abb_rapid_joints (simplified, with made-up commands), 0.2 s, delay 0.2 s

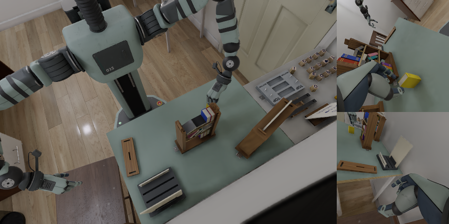R joints 116 82 64 96 56 -30 -96, 441 -362 141, -18 25 -95, 81 58 0, 38, tips 13 5 105, 13 74 105, 5 37 62, -8 34 56. L joints 143 39 -26 114 -31 -23 -112, 406 324 82, 19 1 -98, -26 96 -4, 16, tips 13 -20 104, 13 -60 105, 6 -36 62, -8 -34 55. Torso joints 698. Base. Camera 744 -22 891, -44 15 -89, 47 88 -9
T_ROB_R: MoveAbsJ [115.8,81.8,63.8,96.4,56.1,-29.6,-95.9], v10, fine, tool0;
T_ROB_R: g_MoveTo 38.1;
T_ROB_R: Set_thumb [12.5,4.6,104.6];
T_ROB_R: Set_index [12.9,73.6,105.4];
T_ROB_R: Set_middle [5.1,37.1,62.1];
T_ROB_R: Set_ring [-8.5,33.7,55.5];
T_ROB_L: MoveAbsJ [142.5,39.4,-26.1,113.9,-31.3,-23.5,-111.9], v10, fine, tool0;
T_ROB_L: g_MoveTo 15.7;
T_ROB_L: Set_thumb [13.0,-19.6,104.4];
T_ROB_L: Set_index [12.9,-59.6,105.2];
T_ROB_L: Set_middle [5.5,-36.3,61.8];
T_ROB_L: Set_ring [-8.3,-33.9,55.4];
Set_torso [698.2];
Set_base [0.0,0.0,0.0];

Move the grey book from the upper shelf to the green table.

T_ROB_R: Set_thumb [12.6,4.5,104.6];
T_ROB_R: Set_index [12.4,73.7,105.4];
T_ROB_R: Set_middle [5.1,37.1,61.9];
T_ROB_R: Set_ring [-8.4,33.7,55.6];
T_ROB_L: MoveAbsJ [149.6,43.5,-22.7,106.0,-23.0,-33.0,-78.3], v200, fine, tool0;
T_ROB_L: g_MoveTo 16.1;
T_ROB_L: Set_thumb [13.2,-19.4,104.4];
T_ROB_L: Set_index [12.9,-59.3,105.2];
T_ROB_L: Set_middle [5.5,-36.4,62.0];
T_ROB_L: Set_ring [-8.3,-34.0,55.1];
